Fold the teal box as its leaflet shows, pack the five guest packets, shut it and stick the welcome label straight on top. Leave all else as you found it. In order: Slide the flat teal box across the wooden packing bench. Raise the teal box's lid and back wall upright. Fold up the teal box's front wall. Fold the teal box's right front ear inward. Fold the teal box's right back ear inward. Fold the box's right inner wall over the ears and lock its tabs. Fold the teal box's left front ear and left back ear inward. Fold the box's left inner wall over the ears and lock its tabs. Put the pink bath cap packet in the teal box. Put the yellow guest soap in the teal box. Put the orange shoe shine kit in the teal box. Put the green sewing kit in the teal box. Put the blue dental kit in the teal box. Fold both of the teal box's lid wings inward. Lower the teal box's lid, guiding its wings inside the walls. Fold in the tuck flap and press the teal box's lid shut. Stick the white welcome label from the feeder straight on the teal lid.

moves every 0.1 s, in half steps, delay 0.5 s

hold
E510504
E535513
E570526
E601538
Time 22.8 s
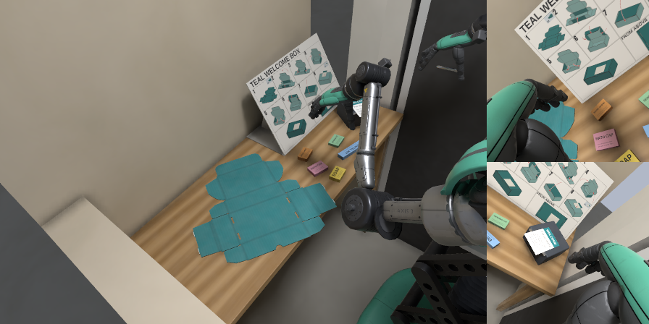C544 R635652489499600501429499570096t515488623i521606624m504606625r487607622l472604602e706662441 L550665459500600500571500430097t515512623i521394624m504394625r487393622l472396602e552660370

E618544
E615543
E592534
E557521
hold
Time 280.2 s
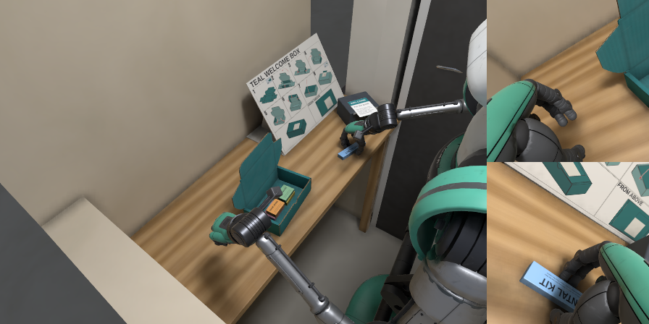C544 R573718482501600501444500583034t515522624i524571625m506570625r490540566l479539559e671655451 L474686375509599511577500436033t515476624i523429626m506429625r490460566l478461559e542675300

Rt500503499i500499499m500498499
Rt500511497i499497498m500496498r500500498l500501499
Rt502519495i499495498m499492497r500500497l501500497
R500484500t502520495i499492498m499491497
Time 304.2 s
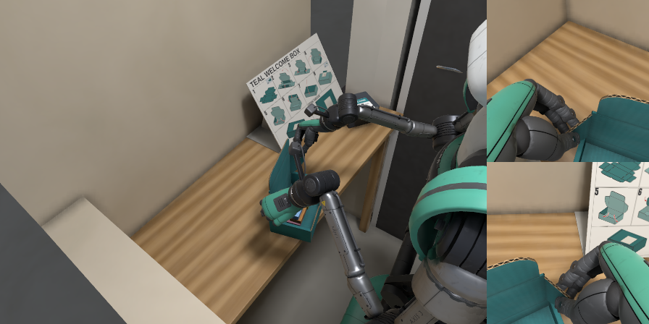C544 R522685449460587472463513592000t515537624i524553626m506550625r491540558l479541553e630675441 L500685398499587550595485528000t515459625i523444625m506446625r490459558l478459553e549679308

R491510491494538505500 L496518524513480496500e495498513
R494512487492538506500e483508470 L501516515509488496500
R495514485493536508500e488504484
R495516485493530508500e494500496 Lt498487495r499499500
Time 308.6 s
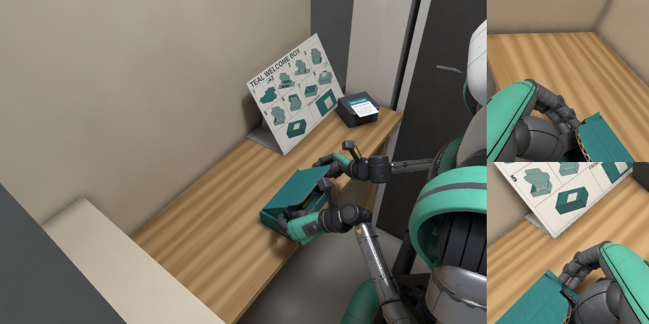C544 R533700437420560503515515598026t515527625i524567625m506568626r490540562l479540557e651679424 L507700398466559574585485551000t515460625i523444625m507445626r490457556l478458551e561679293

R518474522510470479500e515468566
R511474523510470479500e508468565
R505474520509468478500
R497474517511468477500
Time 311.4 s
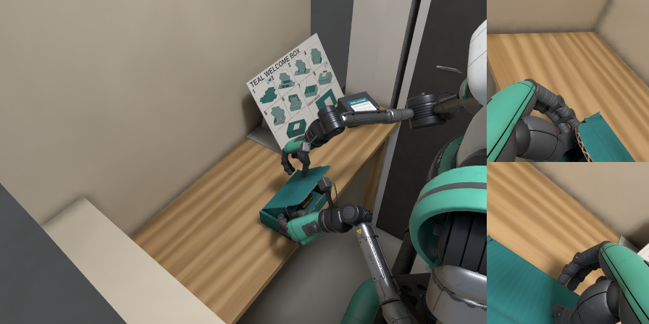C544 R518689433502599487420509560025t515527625i524566625m506567626r490540566l479539560e614663454 L507700398466559574585485551000t516460625i523444625m507445626r490457556l478458551e561679293

Rt500496500 Lt500502499i500497500m500497499
Rt500496500 L500500500t500503500i500497500m500497500
Lt500509500i500491500m500492500r500502503l500501503
Lt500513500i500487500m500489500r500503504
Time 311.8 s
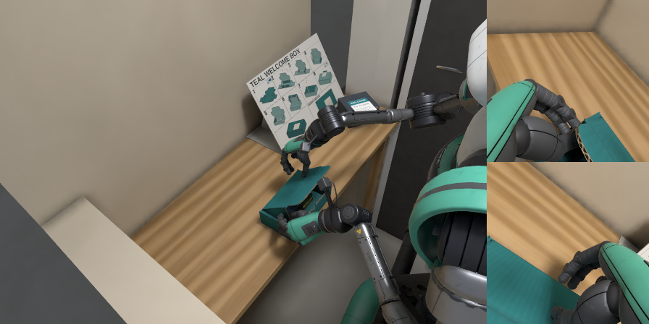C544 R518689433502599487420509560033t515523625i524571625m506571626r490540566l479539560e614663454 L507700398466559574585485551002t516461625i524444625m506444626r490457556l478458551e561679293

Rt500497500 Li500490500r500502507l501502506
Li500496500
Lr500500504l500500503
Ll500500502
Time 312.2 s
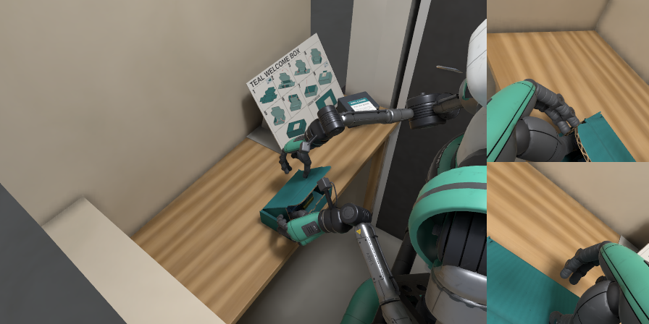C544 R518689433502599487420509560044t515518625i524577625m506577626r490540566l479539560e614663454 L507700398467559574585484551007t515463625i523441625m507441626r490457556l478458551e561679293

L507494492r500500502
L519486475
L525478456496502506500r500500502l501500501
L524470444489508514500
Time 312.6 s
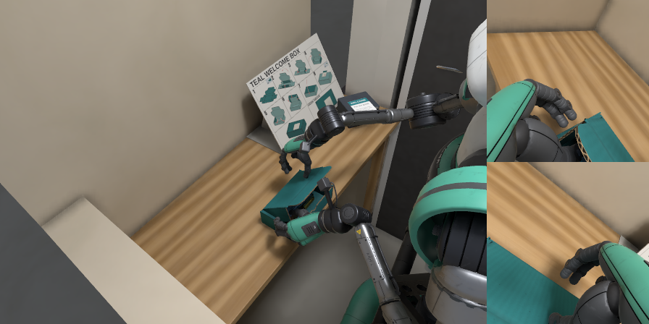C544 R518689433502599487420509560045t515516624i524577625m506577626r490540566l479539560e614663454 L507700398467559574585484551030t515475625i524430625m507431626r490460563l479461557e561679293

R500504496502496499500t500499500 L519468444484512521500e486466436
R500514491502486499500 L518468451482514527500e480464441
R502524486503476496500 L528470466481516529500
R503534483504468494500t501499500 L542474482479516530500
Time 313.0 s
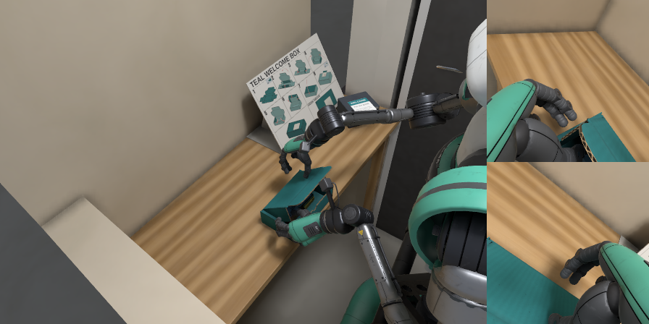C544 R518689433502599487420509560046t515516624i524577625m506577626r490540566l479539560e614663454 L508699396467559574585484551031t515476625i524430625m507431626r490460565l478461558e562678291

R501536484504464494500 L555476495479516530500
R500538487504464494500t501500500 L562478503479514530500
R497534490502466495500t500501500 L558480509481516529500
R496530493502472495500 L551486513480516528500
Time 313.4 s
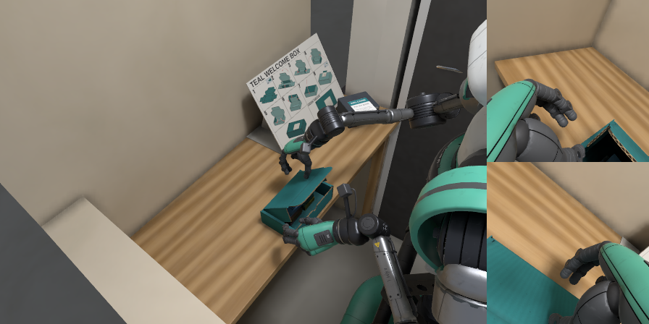C544 R518690432503599487418509557046t515516624i524577625m506577626r490540566l479539560e614663455 L513693385464561570589500545031t515476625i524430625m507431626r490460566l479461559e560672279

R498520496501478497500t499502500 L541490515481516529500
R500510496501482502500t499503500 L536492518479516530500
R501502497502484504500 L529494519479516530500
R500500496502486504500 L524494522480516528500e488506512
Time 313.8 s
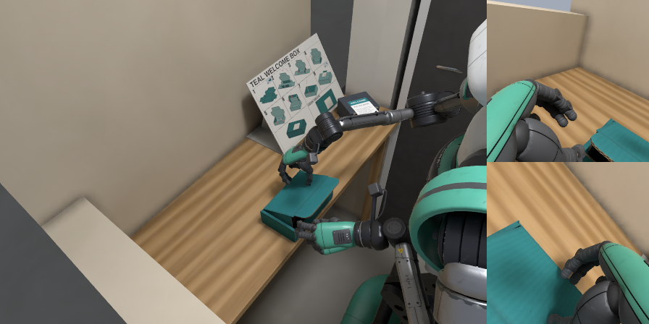C544 R519696429510599491408512537047t516515624i524577625m506577626r490540566l479539560e615662455 L523688383458563566591525533031t515476625i524430625m507430626r490460566l479461559e561670275

R497496499500484504500t498502500 L520496522480516528500e484506512
R495488504500482504500t498502500 L518498522481516529500
R494476510498476505500 L520498522479516530500
R493466512499470507500 L520496522481516529500
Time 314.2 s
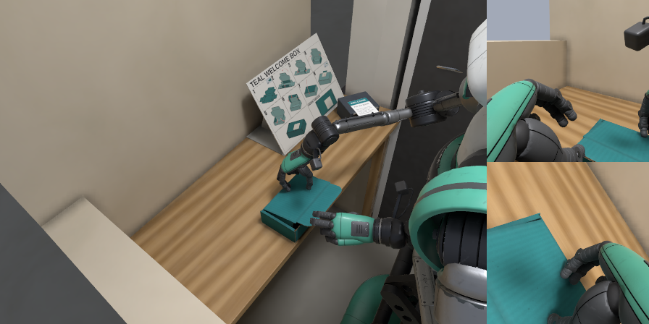C544 R518700428514599494403515521047t516515624i524577625m506577626r490540566l479539560e615662456 L532685385452563561586547519031t515476625i524430625m507430626r490460566l479461559e563671277

R489462514499466507500 L520496522480516528500
R484464517499464507500 L520498522480516528500
R476470519499464507500t500499500 L517498521479516530500
R469480519499464507500 L517498521481516529500
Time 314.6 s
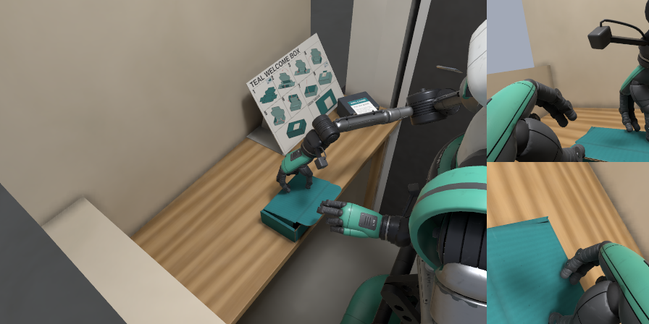C544 R518699428512599496401512508044t515518624i524577625m506577626r490540566l479539560e615660458 L536684390445561557574567500031t515476625i524430625m507430626r490460566l479461559e560672280

R461488519499464507500 L516498519482516527500
R453496523499464507500t501499500 L514498515486512520500
R449502523499464507500 L509500509491508513500
R448508521501464506500
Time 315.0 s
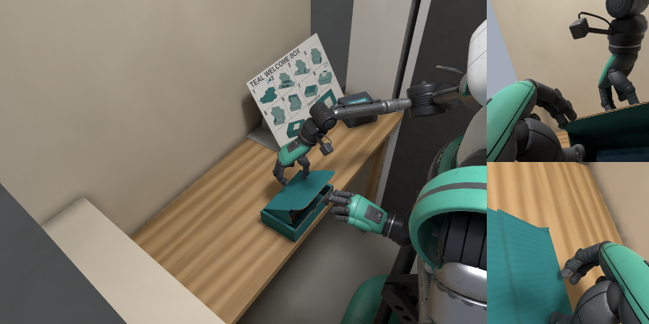C544 R516693431508600498401508487044t514518624i524577625m506577626r490540566l479539560e615657461 L540684394440558555560578484031t515476625i524430625m507430626r490460566l479461559e559673281

R449516518500464504500
R451530513500464504500
R455538509499466503500
R463540502501470502500
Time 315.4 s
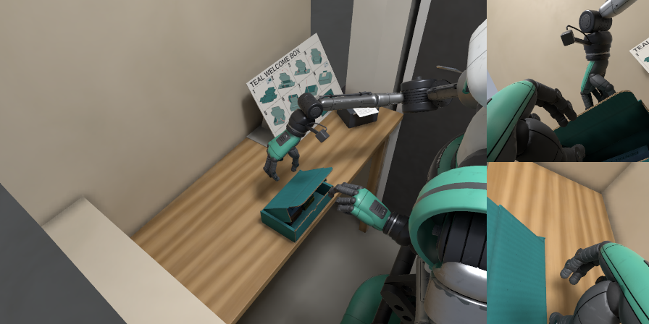C544 R508690435504600500407504463044t514517624i524577625m506577626r490540566l479539560e609653461 L543683397435553554543584468031t515476625i524430625m507430626r490460566l479461559e557673282

R476530501501480502500
R489516501501490502500
hold
hold
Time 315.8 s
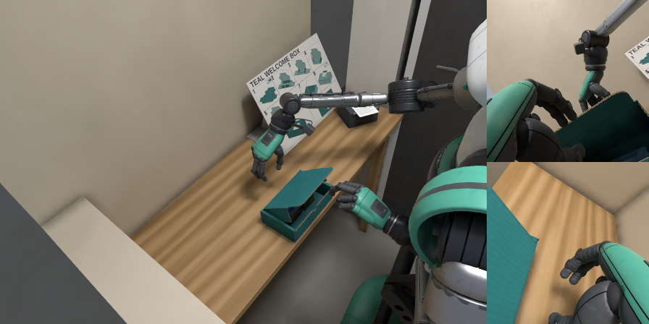C544 R497693439502600500419501441045t515517624i524577625m506577626r490540566l479539560e598651457 L543683398435552555540585466031t515476625i524430625m507430626r490460566l479461559e556673282

hold
R514512493500504500500 L483482515499502498500
R528526489500506500500 L466466530
R539538485500508500500 L457468539497502499500
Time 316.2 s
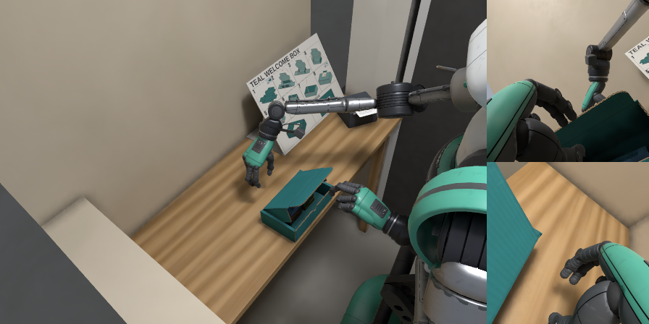C544 R492699439501600500429501429045t515517624i524577625m506577626r490540566l479539560e589649452 L543683398435553555540585466031t515476625i524430625m507430626r490460566l479461559e556673282

R538536486500508500500 L460486537497502499500
R535532485500508500500 L466506530
R528522484e531512509 L471516523
R521516483 L484514512
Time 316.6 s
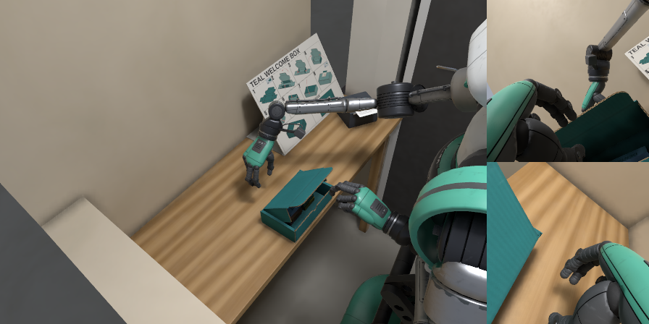C544 R494701438501600500428501430045t515517624i524577625m506577626r490540566l479539560e593651453 L541681400435553555541585466031t515476625i524430625m507431626r490460566l479461559e555674284

R518510487
R512506492
hold
L500500500
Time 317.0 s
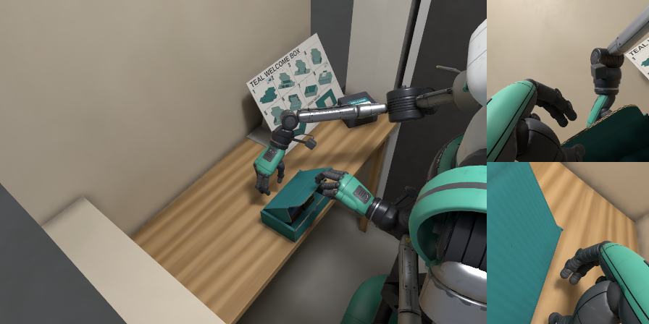C544 R500707436501600500425501434045t515517624i524577625m506577626r490540566l479539560e599655454 L534679406436554555541584464031t515476625i524430625m507430626r490460566l479461559e553675288

hold
hold
Lt500494500i500504501m500506500
hold
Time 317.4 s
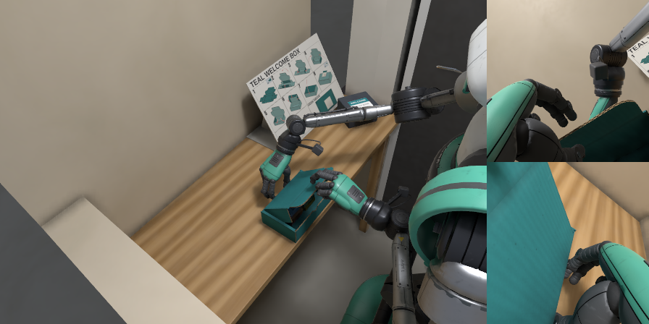C544 R504710433501600500425501434045t515517624i524577625m506577626r490540566l479539560e603657455 L532681408436554555541584464031t515476625i524430625m507430626r490460566l479461559e553675289

Lt500494500i500505500m500506500
Lt500495500i500507500m500506500
Lt500495500i500507500m500506500
Lt500495500i500506500m500506500
Lt500495499i500507499m500506499
Lt500495500i500507500m500506500
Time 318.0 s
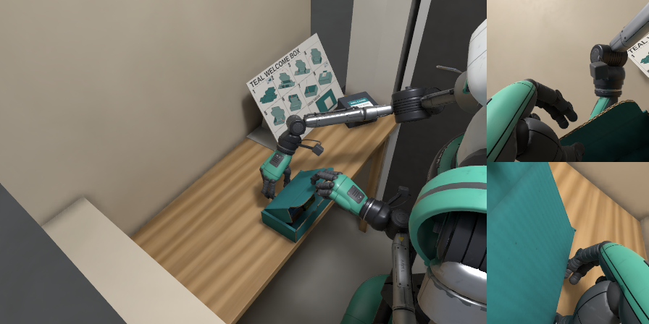C544 R504710433501600500425501434045t515517624i524577625m506577626r490540566l479539560e603657455 L532681408436554555541584464023t515472625i524433626m507435626r490460566l479461559e553675289

Lt499495500i500506500m500506500
Li500505500m499500500
Lt500498499i500503499m499502499
Lt501492497i499505498m499505497r500500499l500500499
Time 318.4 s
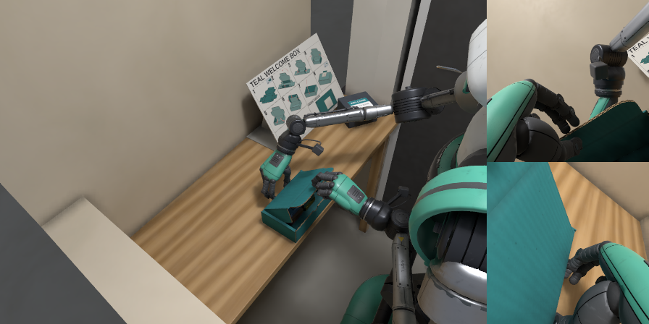C544 R504710433501600500425501434045t515517624i524577625m506577626r490540566l479539560e603657455 L532681408436554555541584464010t515466625i524440626m507442626r490460566l479461559e553675289

Lt502486494i498508496m500508496r500500497l500500497
Lt502482493i497509496m500509496
Lr500500497
L502500499r500500497l501499498
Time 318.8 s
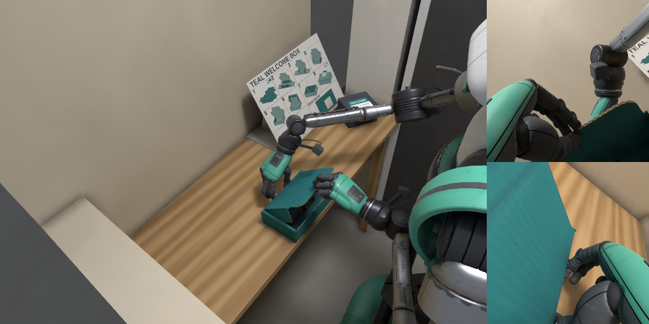C544 R504709433501600500425501434045t515517624i524577625m506577626r490540566l479539560e603657455 L532681408436554555541584464001t515462625i524447626m506446626r490460566l479461559e553675289

L505506496505500506500l501499498
L508516494511500513500r500500497l501499498
L513528489516498519500r500499497l500500498e493500504
L514536488520498523500
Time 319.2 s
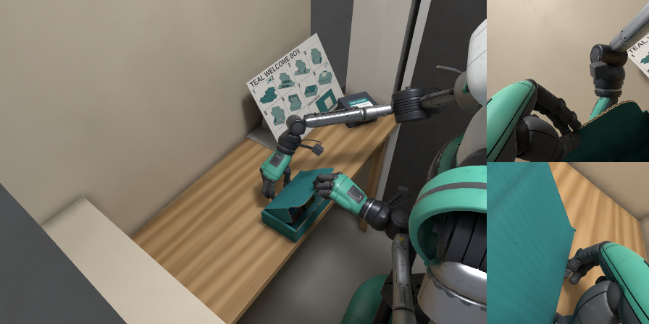C544 R504710433501600500425501434045t515517624i524577625m506577626r490540566l479539560e603657455 L532681408436554555541584464000t515461624i523448625m507448625r490460563l479461556e553675289

L513542489520500523500r500499497l500500498
L510544493520500522500
L505544497515500517500
L501542502510500511500t502484494r500499498l500499499
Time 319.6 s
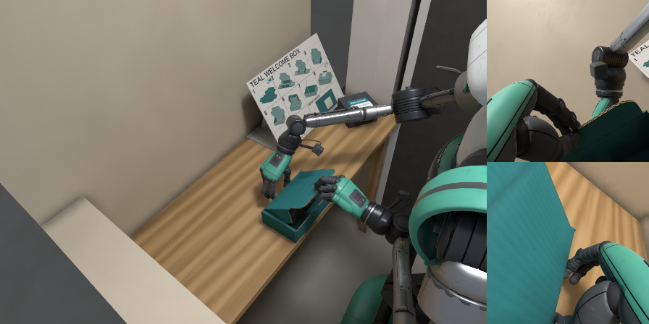C544 R504709433501600500425501434045t515517624i524577625m506577626r490540566l479539560e603657455 L533682407433548557536588468000t515460624i523448625m507447625r490460560l479459554e553675289

R501500497 L495528503504500505500
L493514504501500502500
hold
Rt504499501i502500500
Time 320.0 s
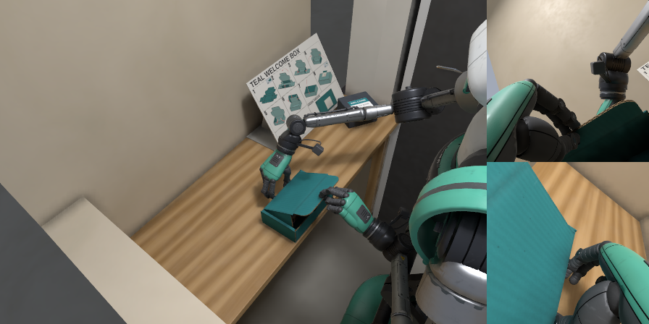C544 R504709434501600500425501434045t514517624i523577625m506577626r490540566l479539560e603657455 L536690405427529562522596481000t515460624i523448625m507447625r490459557l478459552e552676291

hold
L490496507500498500500
Rt505499500 L487484509501498502500
L484474512504500503500
